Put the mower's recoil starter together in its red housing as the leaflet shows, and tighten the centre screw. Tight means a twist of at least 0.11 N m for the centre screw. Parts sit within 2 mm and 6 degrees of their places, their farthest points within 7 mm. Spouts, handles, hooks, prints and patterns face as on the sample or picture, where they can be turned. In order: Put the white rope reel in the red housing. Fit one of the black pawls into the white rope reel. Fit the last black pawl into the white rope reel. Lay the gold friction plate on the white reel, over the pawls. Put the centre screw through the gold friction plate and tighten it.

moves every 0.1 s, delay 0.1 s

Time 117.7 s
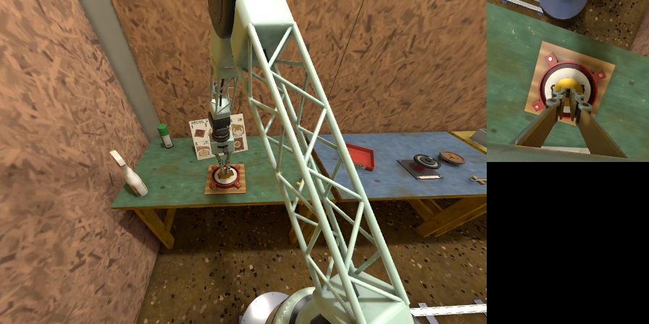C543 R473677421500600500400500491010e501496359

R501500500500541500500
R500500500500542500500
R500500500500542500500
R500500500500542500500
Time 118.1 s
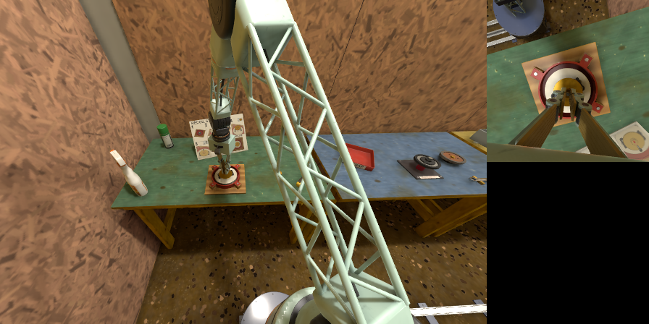C543 R473677421500600500413500550010e501496359

R500500500501542500500
R500500500500542500500
R500500500500542500500
R500500500500542501500
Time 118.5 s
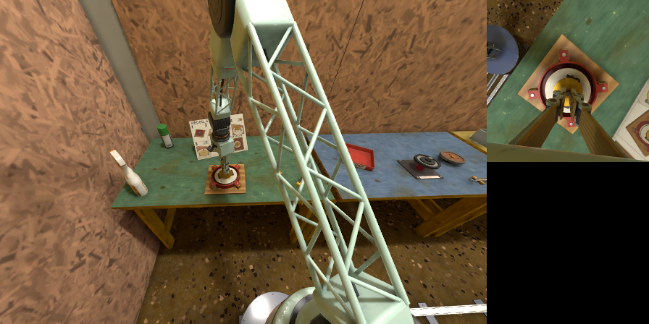C543 R473677421500600500458500591010e502496359

R500500500500542500500
R500500500500542500500
R500500500500542500500
R500500500500542500500
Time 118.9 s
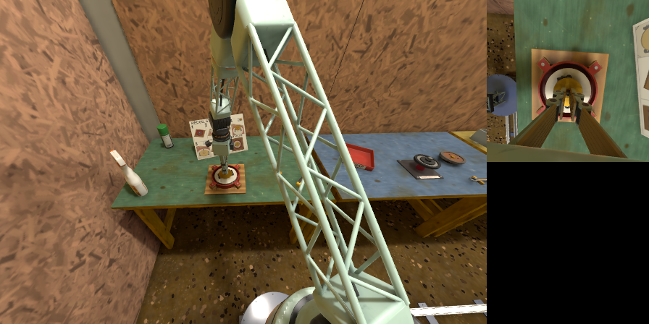C543 R473677421500600500519500598010e502496359

R500500500500542500500
R500500500500542500500
R500500500500542500500
R500500500500542500500
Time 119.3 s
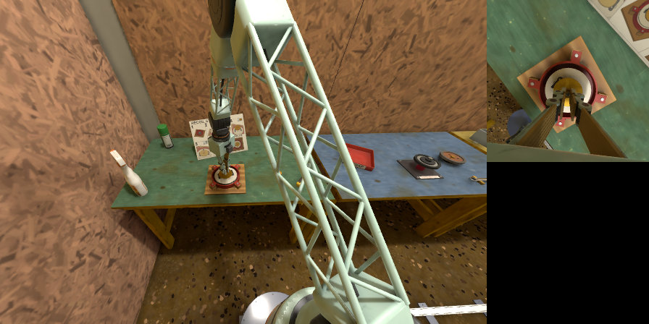C543 R473677421500600500572500569010e501496359

R500500500500542500500
R500500500500542500500
R500500500500542501500
R500500500500542500500
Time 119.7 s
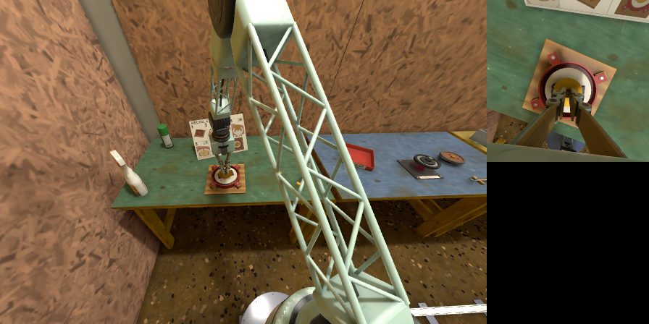C543 R473677421500600500599500514010e501496359

R500500500500542500500
R500500500500542500500
R501499500500542501500
R500499500500542501500
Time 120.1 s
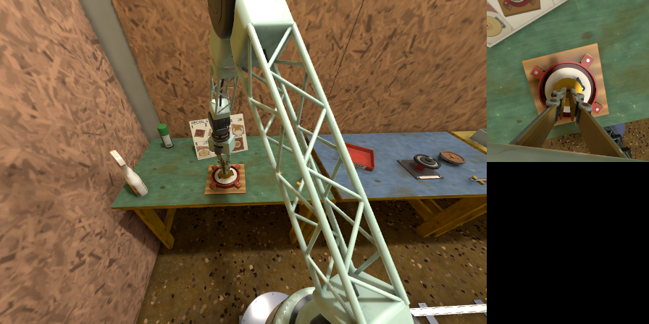C543 R473677421500600500589500454010e502496359

R500499500500542500500
R500499500500542499500
R500499500500543500500
R500499500500542501500
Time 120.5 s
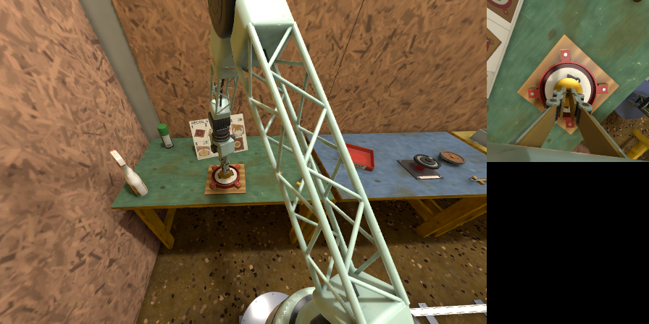C543 R473677421501600500545500411010e501496359

R501499500500542500500
R501499500500542500500
R500499500500542500500
R500499500500542500500
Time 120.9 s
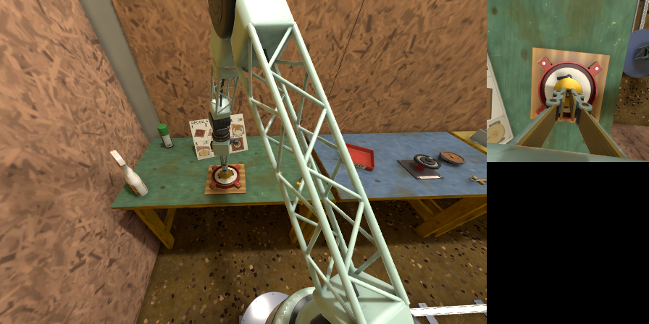C543 R473677421500600500485500401010e502496359

R500499500500542500500
R501499500500542500500
R500499500500538500510
R500499500500526500508
